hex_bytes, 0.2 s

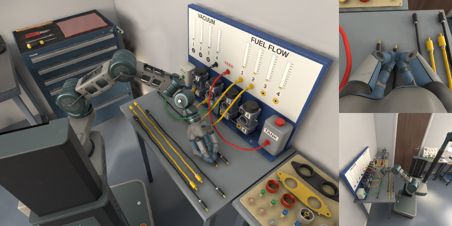R 119 778 532, 37 69 -62, -86 51 6, 4, tips 0 -9 159, 10 0 160, 0 14 158, -13 0 158. Base. Camera 800, -5 70 72, 100 7 0

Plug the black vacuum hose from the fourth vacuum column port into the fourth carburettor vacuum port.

800800800800800800FFF800800800800800800800800800800800800800800800
